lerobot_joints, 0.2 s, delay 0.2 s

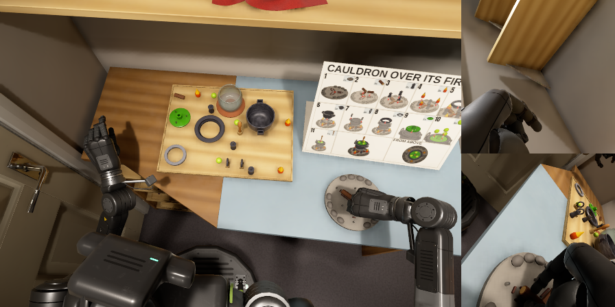R joints 114 111 -97 103 123 -84 -91, 304 -503 37, 24 -5 -97, 19 98 0, 2, tips 16 34 124, 16 58 126, 7 44 66, -10 42 59, -21 40 54. L joints 17 14 -21 133 -59 -47 53, 521 213 154, 94 26 -24, -23 -9 -97, 22, tips 15 -21 124, 15 -72 125, 7 -43 74, -10 -40 66, -22 -39 60. Torso joints 186. Base. Camera 120 -179 927, 37 4 -93, 1 -100 -4
{"right_j1.pos": 114.3, "right_j2.pos": 111.2, "right_j3.pos": -96.9, "right_j4.pos": 103.0, "right_j5.pos": 122.6, "right_j6.pos": -83.9, "right_j7.pos": -91.3, "right_grip.pos": 2, "right_thumb_x.pos": 15.6, "right_thumb_y.pos": 34.4, "right_thumb_z.pos": 124.3, "right_index_x.pos": 16.0, "right_index_y.pos": 58.1, "right_index_z.pos": 125.6, "right_middle_x.pos": 6.7, "right_middle_y.pos": 44.2, "right_middle_z.pos": 66.0, "right_ring_x.pos": -10.4, "right_ring_y.pos": 41.6, "right_ring_z.pos": 59.1, "right_little_x.pos": -21.5, "right_little_y.pos": 40.4, "right_little_z.pos": 53.7, "left_j1.pos": 17.1, "left_j2.pos": 14.5, "left_j3.pos": -20.8, "left_j4.pos": 133.4, "left_j5.pos": -58.5, "left_j6.pos": -47.2, "left_j7.pos": 52.7, "left_grip.pos": 23, "left_thumb_x.pos": 14.6, "left_thumb_y.pos": -20.8, "left_thumb_z.pos": 124.0, "left_index_x.pos": 15.1, "left_index_y.pos": -72.3, "left_index_z.pos": 125.3, "left_middle_x.pos": 6.6, "left_middle_y.pos": -43.2, "left_middle_z.pos": 74.0, "left_ring_x.pos": -10.1, "left_ring_y.pos": -40.0, "left_ring_z.pos": 66.1, "left_little_x.pos": -21.5, "left_little_y.pos": -39.3, "left_little_z.pos": 59.5, "t1.pos": 186.3, "forward.pos": 0.0, "left.pos": 0.0, "turn_left.pos": 0.0}

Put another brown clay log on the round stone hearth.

{"right_j1.pos": 114.6, "right_j2.pos": 111.3, "right_j3.pos": -98.2, "right_j4.pos": 103.1, "right_j5.pos": 122.3, "right_j6.pos": -83.2, "right_j7.pos": -91.8, "right_grip.pos": 1, "right_thumb_x.pos": 16.4, "right_thumb_y.pos": 40.6, "right_thumb_z.pos": 122.5, "right_index_x.pos": 16.9, "right_index_y.pos": 52.2, "right_index_z.pos": 123.7, "right_middle_x.pos": 6.6, "right_middle_y.pos": 44.4, "right_middle_z.pos": 65.5, "right_ring_x.pos": -10.5, "right_ring_y.pos": 41.6, "right_ring_z.pos": 59.1, "right_little_x.pos": -20.9, "right_little_y.pos": 40.4, "right_little_z.pos": 53.8, "left_j1.pos": 17.1, "left_j2.pos": 14.5, "left_j3.pos": -20.8, "left_j4.pos": 133.5, "left_j5.pos": -58.5, "left_j6.pos": -47.3, "left_j7.pos": 52.7, "left_grip.pos": 23, "left_thumb_x.pos": 14.8, "left_thumb_y.pos": -21.7, "left_thumb_z.pos": 123.8, "left_index_x.pos": 14.9, "left_index_y.pos": -72.3, "left_index_z.pos": 125.3, "left_middle_x.pos": 6.6, "left_middle_y.pos": -43.3, "left_middle_z.pos": 74.2, "left_ring_x.pos": -10.2, "left_ring_y.pos": -40.0, "left_ring_z.pos": 65.4, "left_little_x.pos": -20.9, "left_little_y.pos": -39.3, "left_little_z.pos": 59.0, "t1.pos": 186.1, "forward.pos": 0.0, "left.pos": 0.0, "turn_left.pos": 0.0}
